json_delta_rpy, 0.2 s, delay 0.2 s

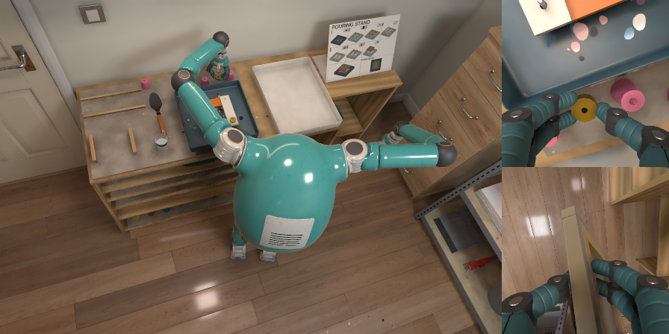R 302 -528 -14, 1 0 -100, 96 27 1, 8, tips 0 -13 144, 12 13 145, -12 11 146. L 595 306 93, 0 1 -100, 5 100 1, 17, tips 0 18 145, 12 -16 146, -12 -16 146. Base. Camera -609 282 1476, 46 -10 -88, 3 -99 13

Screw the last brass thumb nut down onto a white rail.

{"right": {"grip": 0.00}, "left": {"position": {"x": -26.8, "y": -8.8, "z": -3.7}, "rotation": {"roll": 0.1, "pitch": -0.5, "yaw": 8.8}, "grip": 0.02}}
